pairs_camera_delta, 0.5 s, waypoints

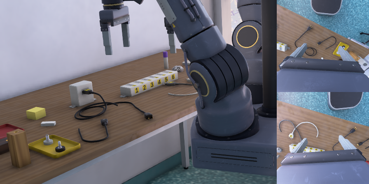R 151 -169 1718, 9 96 28, -42 29 -86, 110. L -64 -142 1446, 9 96 28, -42 29 -86, 110. Base. Camera 536, -9 -96 -28

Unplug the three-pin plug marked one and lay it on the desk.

R: position x=+1 y=-1 z=+0 | L: position x=+1 y=-1 z=+0 | base forward=+24 left=+0 turn_left=+0.0
